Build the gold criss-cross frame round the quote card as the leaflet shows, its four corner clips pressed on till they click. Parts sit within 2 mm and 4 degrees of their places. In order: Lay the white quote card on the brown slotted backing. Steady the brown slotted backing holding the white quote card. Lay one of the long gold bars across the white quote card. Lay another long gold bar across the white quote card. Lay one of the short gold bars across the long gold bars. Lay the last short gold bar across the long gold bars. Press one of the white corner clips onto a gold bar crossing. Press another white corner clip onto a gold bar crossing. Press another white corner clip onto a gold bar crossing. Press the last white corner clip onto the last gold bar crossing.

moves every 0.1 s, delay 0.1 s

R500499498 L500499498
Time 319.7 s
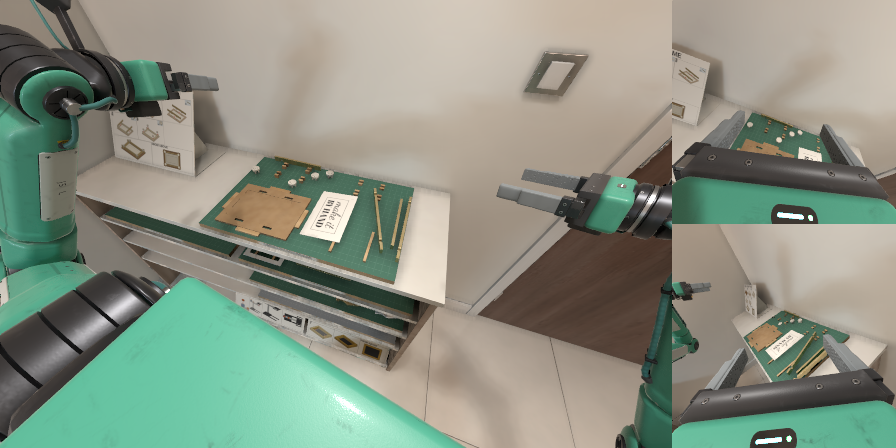C547 R573565331435524572576520562110e620628239 L430543372523533591597487480110e365599306

B499504500
B495513500
L499499499 B490525500
B485537499
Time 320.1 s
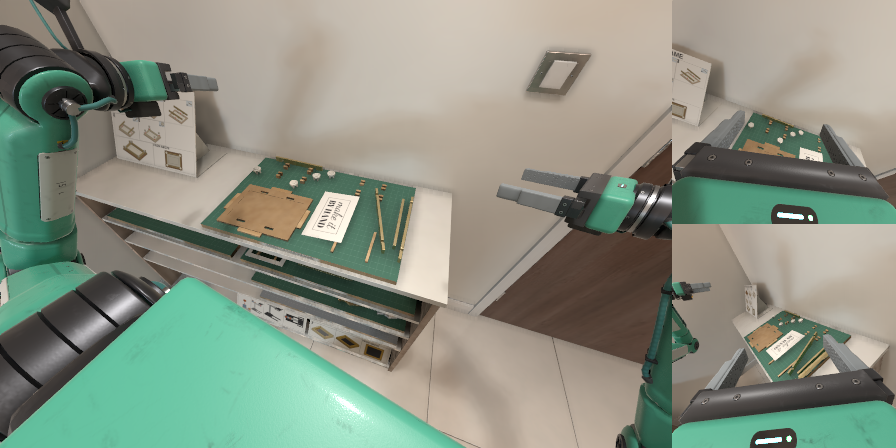C547 R573565330434524572576520562110e619628239 L430542372523533591597488480110e364600306

R495498500 B481547499
B478555499
B476559499
B476559499
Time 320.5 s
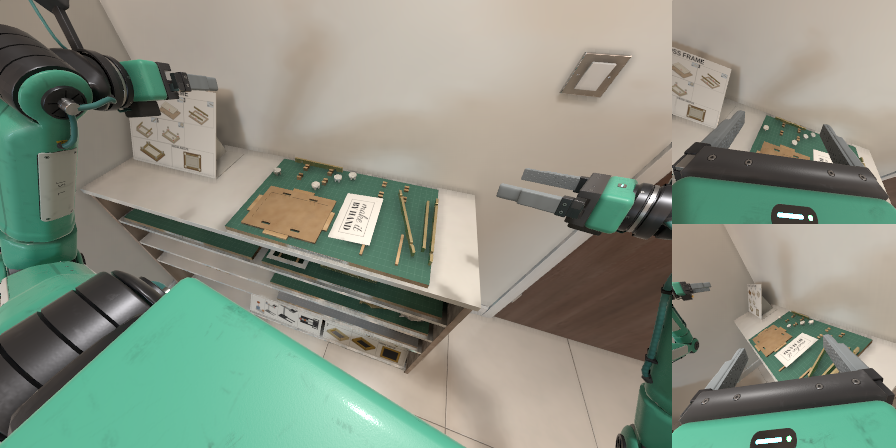C547 R573565331435524572576520562110e621628239 L430543372523533591597487480110e365600306

B477557500
B479552500
B482543499
B487532499
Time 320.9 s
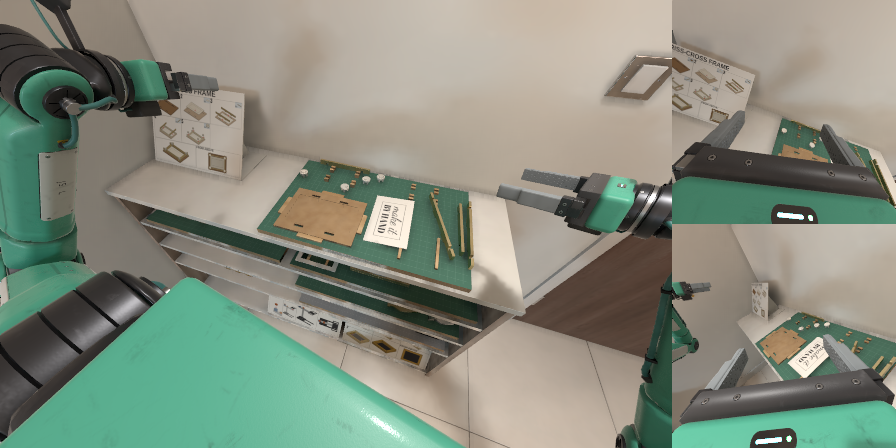C547 R574565331435524572576520562110e622628239 L430543372523533591597487480110e367599305

B492520500
hold
hold
hold
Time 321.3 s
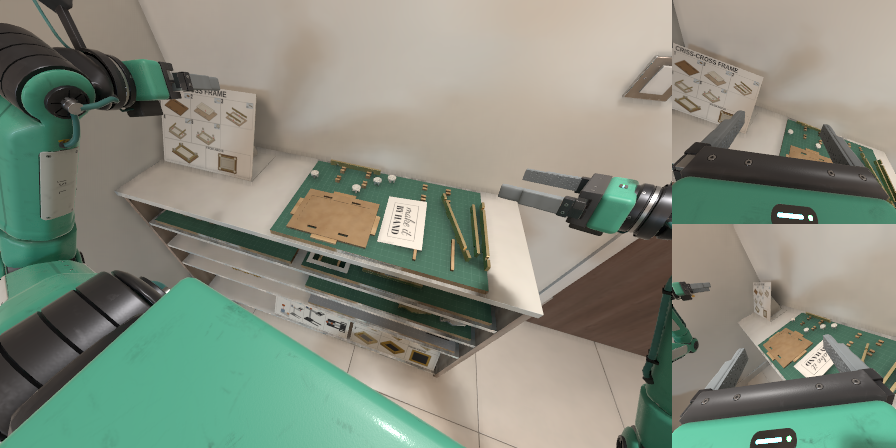C547 R574565331435524572576520562110e621628239 L431543372523533591597487480110e366599306

hold
hold
R499499499
Le505504506
